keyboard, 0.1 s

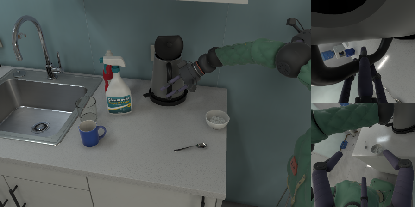R 444 490 914, -84 41 -35, -35 7 93, 102. L 36 654 964, -80 59 -5, 50 72 49, 34. Camera 772, -1 60 80, 100 1 0

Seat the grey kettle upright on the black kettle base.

L> f2 k1 x34
